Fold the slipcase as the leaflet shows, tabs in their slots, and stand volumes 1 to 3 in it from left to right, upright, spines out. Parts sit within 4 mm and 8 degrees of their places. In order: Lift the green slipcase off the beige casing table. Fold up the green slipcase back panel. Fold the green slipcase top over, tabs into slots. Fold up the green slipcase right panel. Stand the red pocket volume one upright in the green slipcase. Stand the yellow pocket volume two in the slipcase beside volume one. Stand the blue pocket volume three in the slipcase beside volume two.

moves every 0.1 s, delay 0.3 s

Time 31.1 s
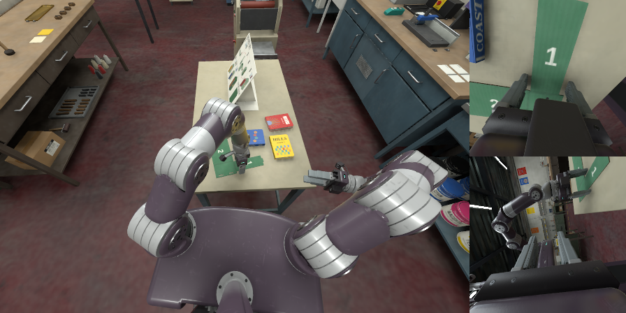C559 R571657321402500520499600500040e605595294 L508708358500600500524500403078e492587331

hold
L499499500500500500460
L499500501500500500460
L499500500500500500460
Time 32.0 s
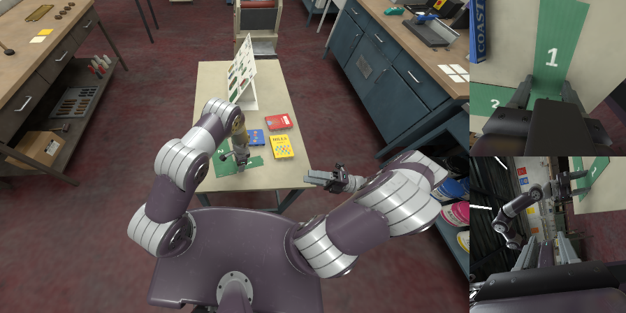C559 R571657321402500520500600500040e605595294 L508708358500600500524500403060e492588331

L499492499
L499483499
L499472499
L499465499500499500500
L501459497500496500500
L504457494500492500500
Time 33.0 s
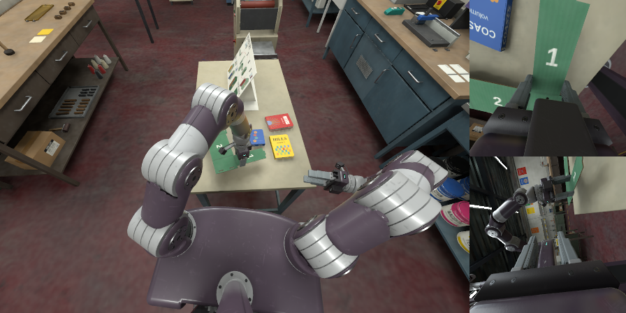C559 R571657321402499520499600500040e605595294 L509688357500600501530501405060e490571324

L509487490500484500500
L509487489500484500500
L509488489500485499500
L508488489500485499500
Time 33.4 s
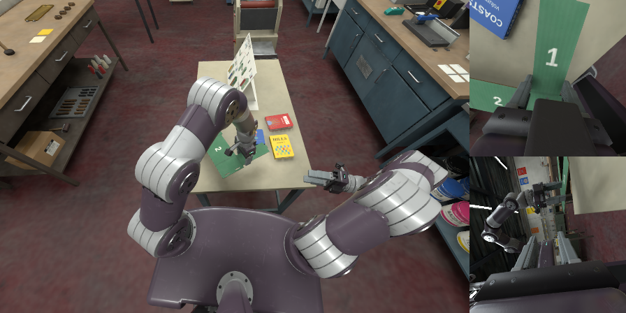C559 R571657321402500520499600500040e605595294 L513679352500600500552500415060e490564319

L508487489500484500500
L509488489500484500500
L509488489500484500500
L508488489500485500500
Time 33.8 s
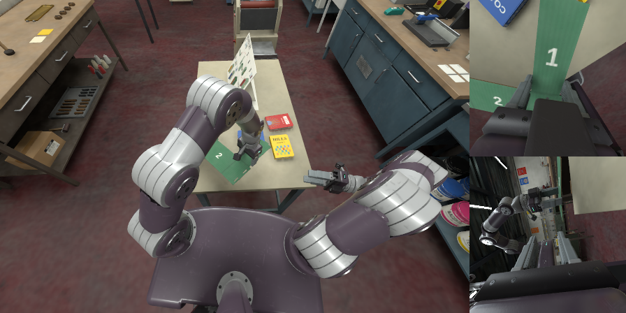C559 R571657321402500520499600500040e605595294 L517674348500600500571500430060e491560314

L507489490500486500500
L507490491500488499500
L505492493500491499500
L503494495499493500500
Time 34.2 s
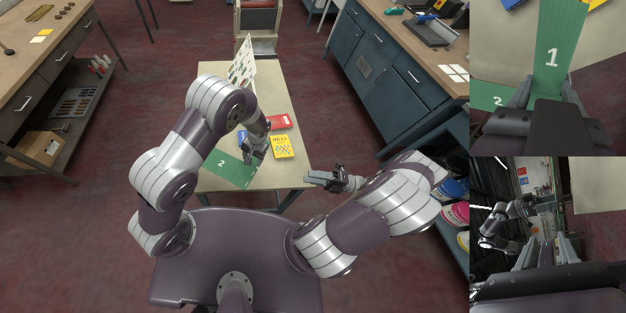C559 R571657321402500520499600500040e605595294 L521669343500600501586501449060e493557310

L501497497
hold
hold
B500500501
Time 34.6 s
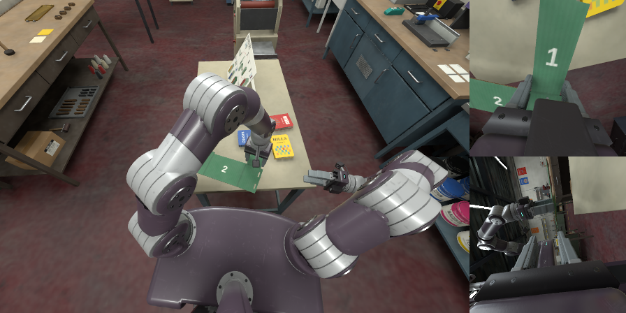C559 R571657321402500520499600500040e605595294 L524666340500600500593500463060e493555307

B496503510
B490509525
B484514541
B479518554
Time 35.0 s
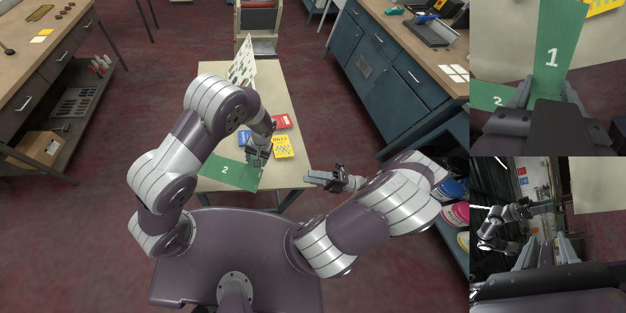C559 R571657321402500520499600500040e605595294 L524665340500600500593500464060e493555307

B475521562
B475521563
B477519558
B481516548
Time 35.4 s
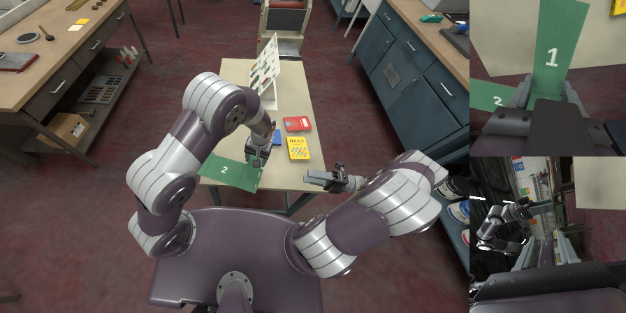C559 R570657321402500520500600500040e607594292 L524665340500600500593500464060e495555308

B487512534
B494506517
hold
hold
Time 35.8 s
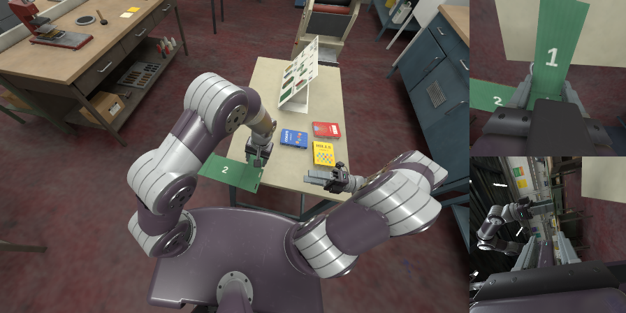C559 R571657322402500520500600500040e608595294 L525665341500600500593500464060e495555308

hold
hold
hold
hold
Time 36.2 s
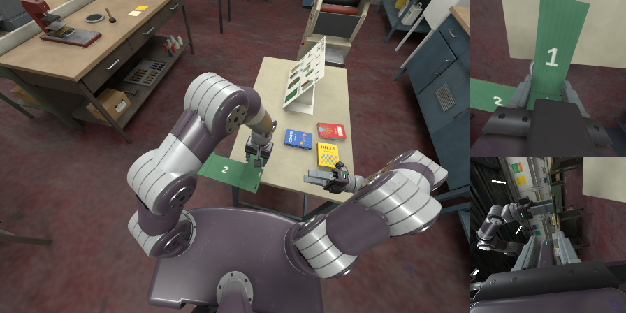C559 R571658321402499520499600500040e605595294 L524666340500600500593500464060e493555307

hold
hold
R494501504
R487502510
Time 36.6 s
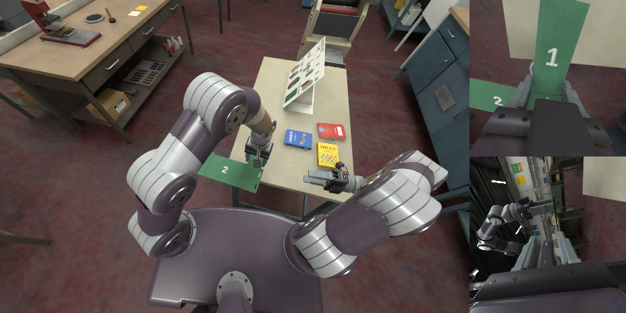C559 R571657321402500520500600500040e605595294 L524665340500600500593500464060e493555307

R481504516
R477506521
R474507525
R471508527
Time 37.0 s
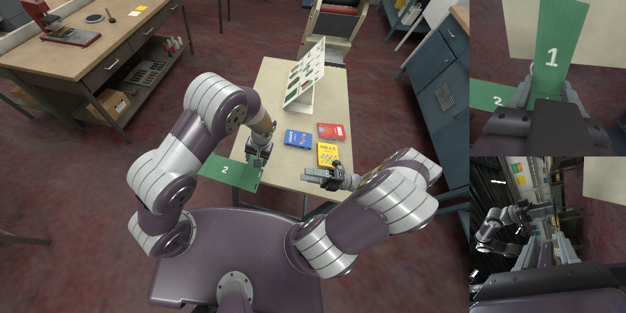C559 R568658324402500520499600500040e604595296 L524665340500600500593500464060e493555307

R470508527
R468508526500500499500
R466506523
R464504518
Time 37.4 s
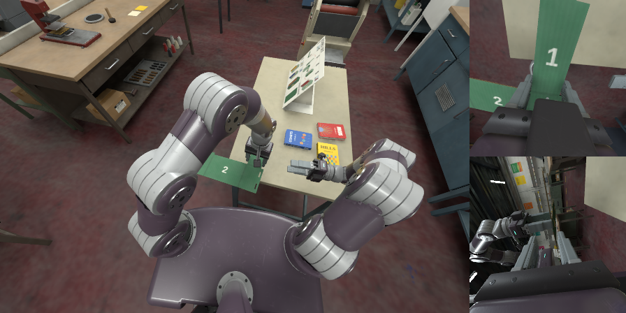C559 R556662336402499519499600500040e597598305 L524666340500600500593500464060e493555307

R464502513
R466500508
R473499505
R480499503
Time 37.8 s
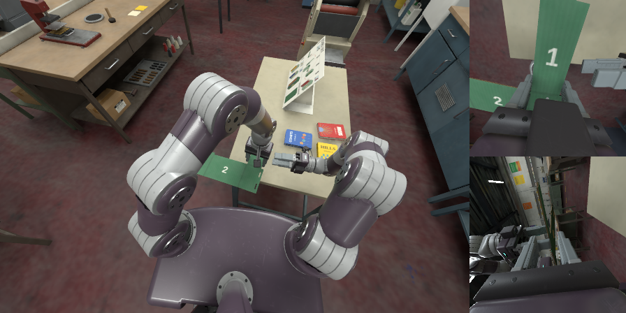C559 R541665345402500518500600500040e587600313 L524666340500600500593500464060e493555307

R490499501
hold
R499499499
hold
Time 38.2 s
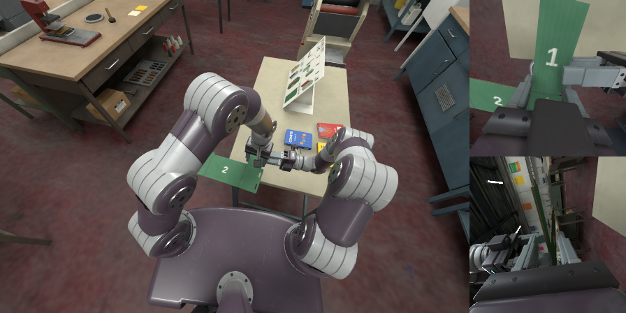C559 R530665348402500519500600500040e579600317 L525665340500600500593500464060e493555307

R499499499500500500460
hold
R499499499
hold
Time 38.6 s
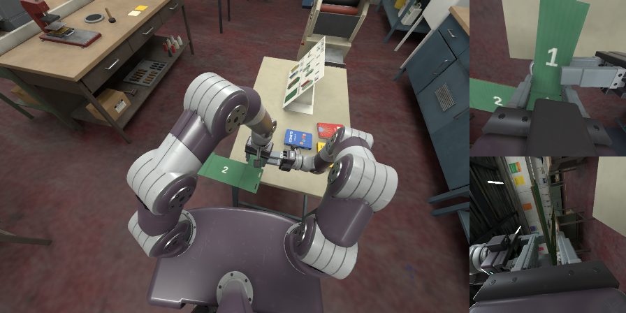C559 R530665348402500519500600500039e579600317 L524665340500600500593500464060e493555307

hold
hold
L499499499500500500510
hold
hold
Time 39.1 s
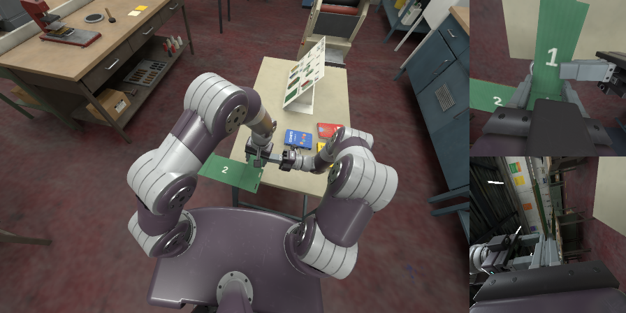C559 R530664348402500519500600500002e579600317 L524666340500600500593500464060e493555307

hold
L498492499
L498478500501500499500
L490473506505500496500
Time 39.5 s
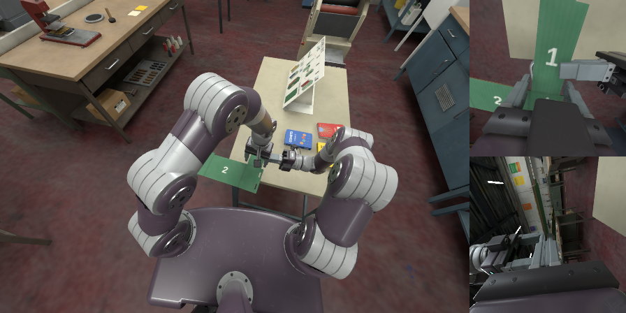C559 R530665348402500519500600500002e579600317 L525666340500600500593500464070e493555307

L477478517513500491500
L466484527520500487500
L460487531524500487500
L462489529523499491500
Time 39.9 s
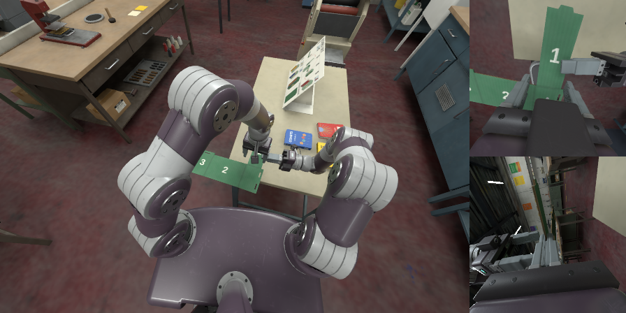C559 R530665348402500519500600500002e579600317 L521657343505600506593498464070e489550304

L471490522519499495500
L478492517515499497500
L478493517514499497500
L472493517515498496500
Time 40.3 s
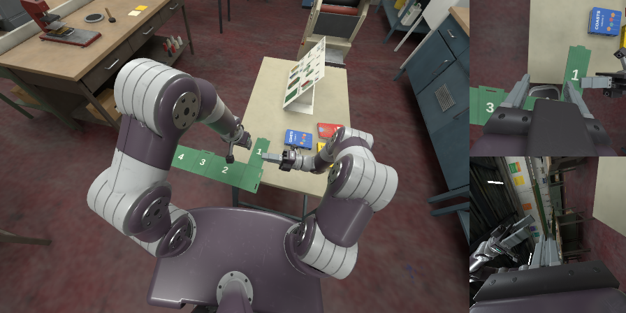C559 R531665348402500519500600500002e579600317 L507652355521591537593494463070e476544298

L460492519517496493500
L452492515515495487500
L451495502505495480500e468504505
L454498492496495474500e462505509
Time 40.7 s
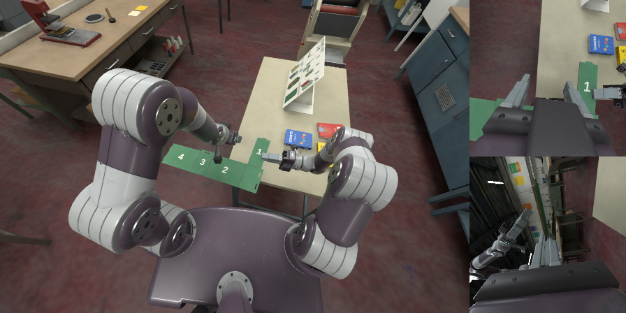C559 R530665348402500519500600500002e579600317 L496649363526579556593496463070e469545296

L455499488493496472500
L455499487492496472500
L455499488492496472500
L455499488492496472500
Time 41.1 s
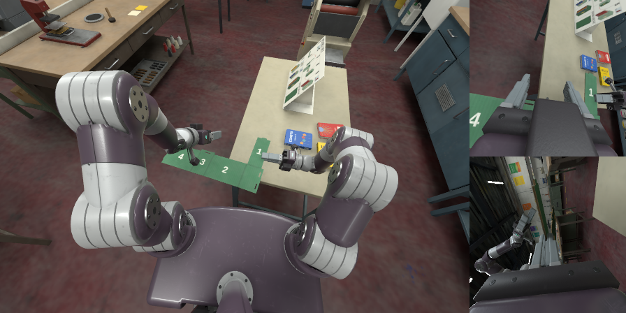C559 R530664348402500519500600500002e579600317 L476647364544565562590467470070e455546298

L457500486492496471500
L462501481493496471500
L471503474493496472500
L480506468492497472500
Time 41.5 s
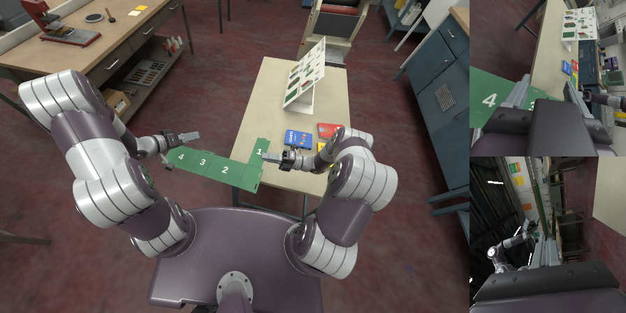C559 R530665348402500519500600500002e579600317 L456647359565548558569430481070e434552305

L486508463493497472500
L489509460493496472500
L491509459493496471500
L494513460493497472500
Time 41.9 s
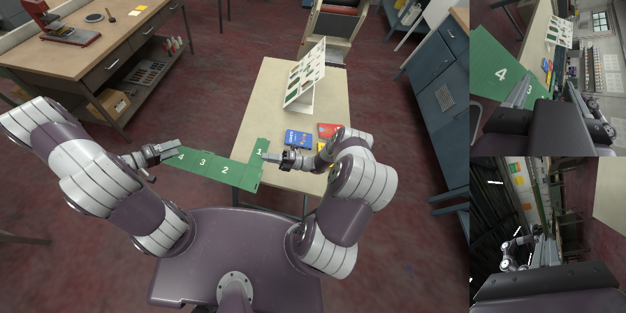C559 R531665348402500519500600500002e580600317 L445648347578524558534406493070e412565304

L501524462493497475500
L513536470494498480500
L531545486497499489500
L545541505
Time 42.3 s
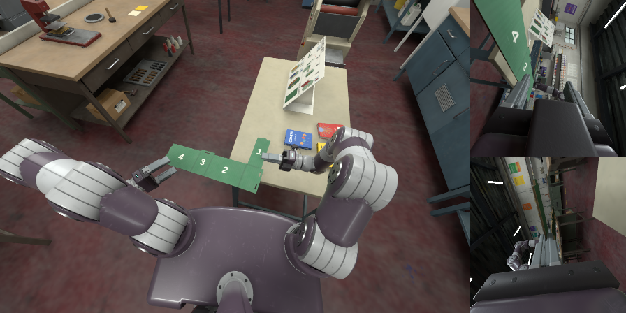C559 R531665348402500519500600500002e580600317 L441654330579497562493400505070e395584295

L551520524
L548502532499500501500
L538496528
L525496518
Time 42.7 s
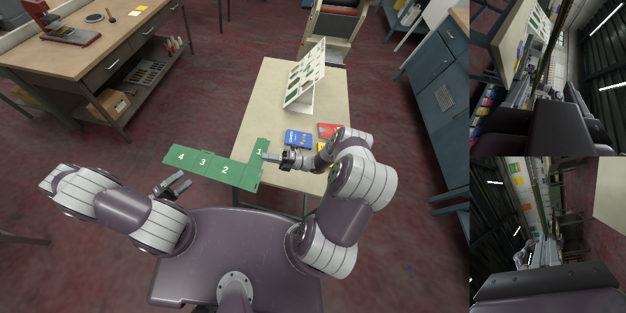C559 R531664348402500519500600500002e580600317 L453669326576487563477403508070e392610295

L510497507
L501499500
hold
hold
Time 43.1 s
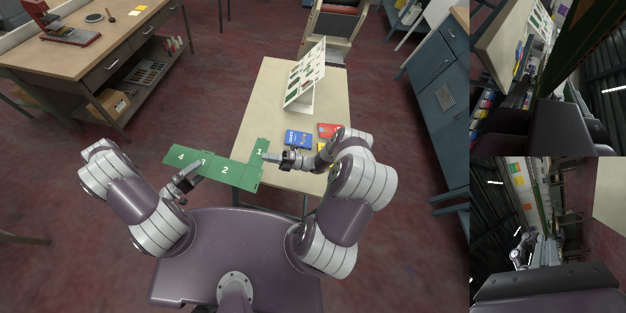C559 R530665348402500519500600500002e579600316 L469669337577488563478403509070e406612315

hold
L501499500
L502499500
hold
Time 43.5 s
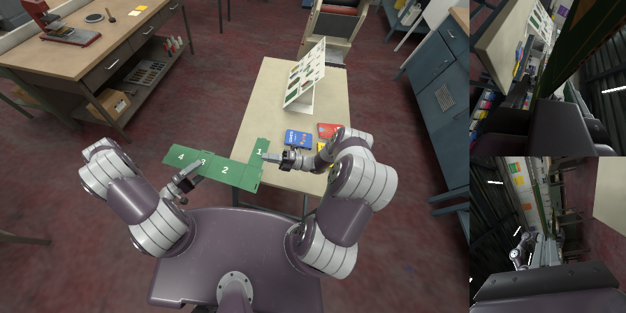C559 R531665348402500519500600500002e580600317 L469669337577489563478403509070e407612316

hold
R502500501503501499500 L501499503501500501470
R505500503507502497500 L503499507501500503500
R508501504511503496500 L506500511502500506500
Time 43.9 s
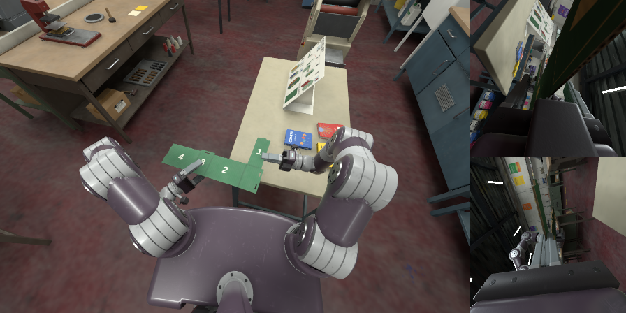C559 R531665348402500519500600500002e579600317 L470669338577489563478403509070e407612317

R510502504513504495500 L508500514502500507500
R512502505514505494500 L510499516503500508500
R513502505515505493500 L512499517503500508500
R512503505516504492500 L512500517503500508500
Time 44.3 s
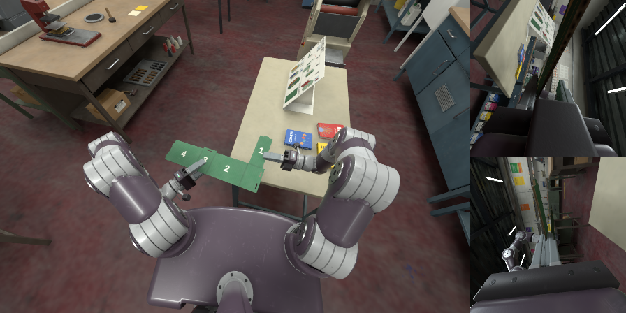C559 R533665350403502523505599512002e580599316 L471670342577492563484401506040e411610320

R512504504515504492500 L513500517504500509500
R512504504515505492500 L514499518505499509500
R512505504515505491500 L515499518505499508500
R512505504515505491500 L515500518505500508500
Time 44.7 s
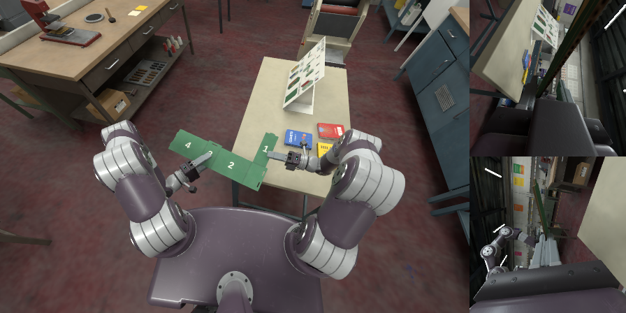C559 R538667352405506531517593534002e582599313 L476670350578498562497400502040e420605327

R511505504514505491500 L516500519505500508500
R511506504514505490500 L517499519506500508500
R511507504514505490500 L518499519506499508500
R511508504513505490500 L520499519507499508500
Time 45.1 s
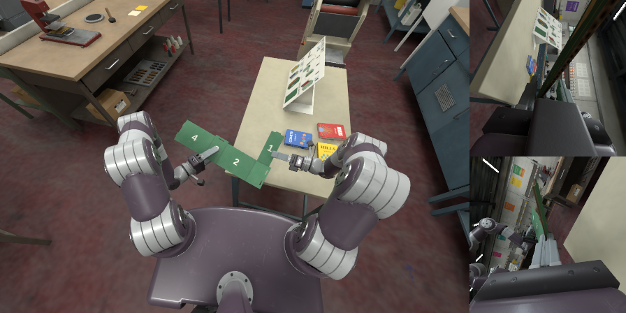C559 R544669354409510540531580551002e585599311 L483670358578503562509401494040e431601333

R511508505513506490500 L521500519507500508500
R512509505513506489500 L522500519508500508500
R512510505513506489500 L522499519509500508500
R511510506513506489500 L524499519509500508500
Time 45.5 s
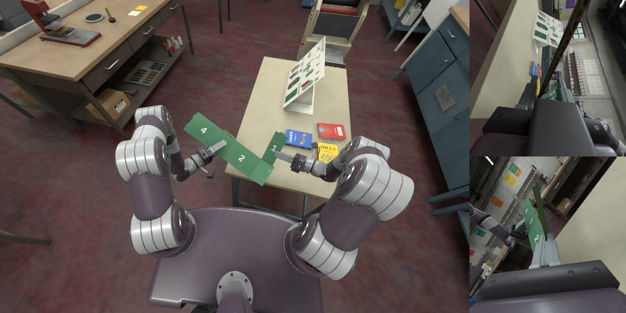C559 R549673357414513550546562563002e586600308 L492670367577506563521404484040e443598336

R512511508512506489500 L526500519509500507500
R512513508512506488500 L528500519510500507500
R513513510512507488500 L530500520511501508500
R515514512511507488500 L533500520512501508500
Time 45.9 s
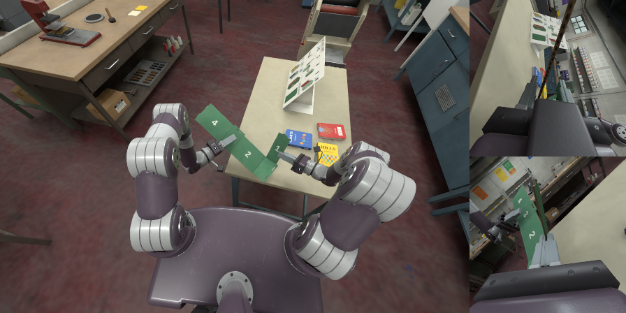C559 R553677359421515559559543569002e587603306 L501670375577507564531409473040e455597338

R516515514511507488500 L535499522513501507500
R518514518510506489500 L536500522513501507500
R519512520508506490500 L535500522511500506500
R517508518505504493500 L527500519507500504500
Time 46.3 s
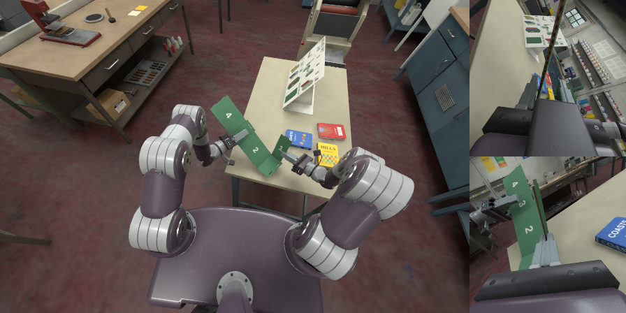C559 R561684365431517570572516567002e587608305 L516671385577504563541420455040e467600339

R513503514 L518499514504500502500
R507500508500502499500 L508499508
R502499502500502499500
hold
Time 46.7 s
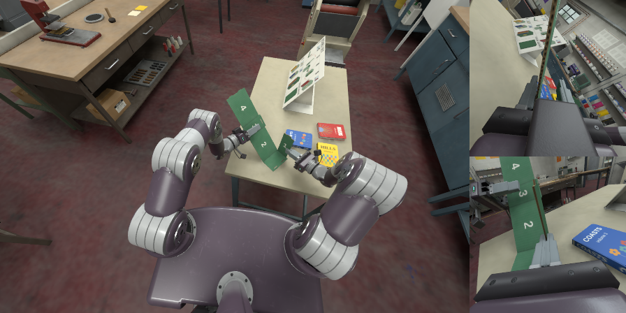C559 R568688373437517576577500564002e588615306 L530671395578500563545431444040e477604339

hold
hold
hold
L498499499
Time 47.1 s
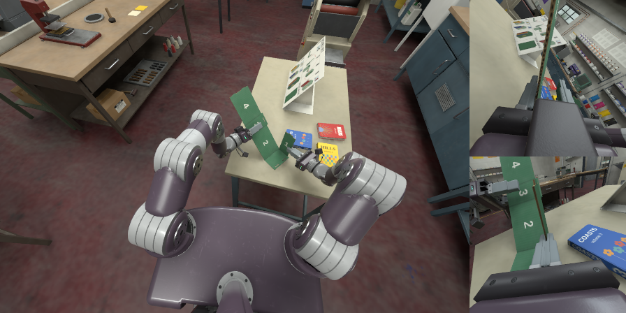C559 R570689374438517577578500563002e589616306 L532671396578500563546431444040e479605339

L497499499
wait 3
R499501500
R499503500
R499504499
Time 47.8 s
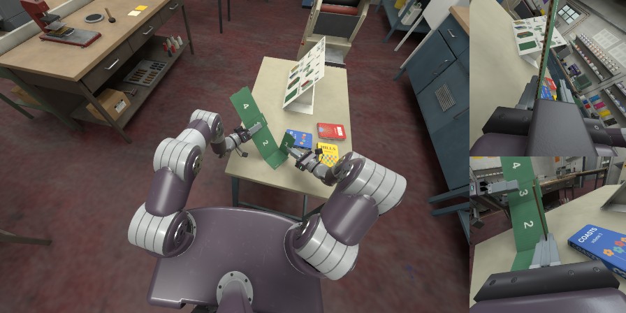C559 R570689374438517577578500563002e589616306 L531671396578500563546431444040e479605339

R499505499
R499505499
R499505499
R500505499
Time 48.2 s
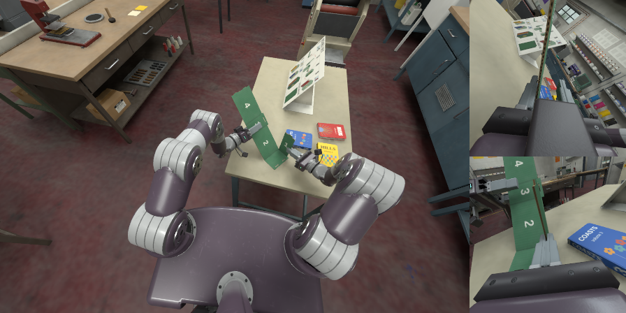C559 R570690374438517577578500563002e589618306 L531671396578500563546431444040e479605339

R499499499500500500500
hold
hold
R499499500500500499500
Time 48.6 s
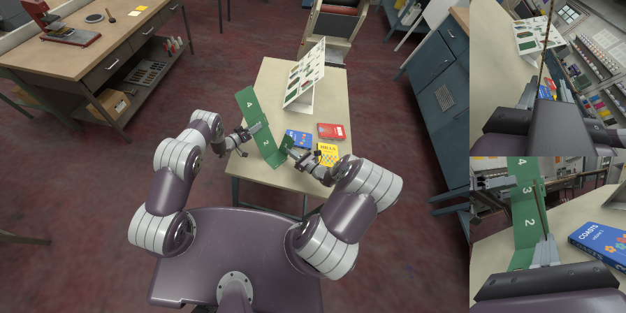C559 R570691375438516577578500563002e589620307 L531671396578500563546431444040e479605339

hold
hold
L500499497503500502470
R500500499 L501498494507500506500
L503498491511500509500
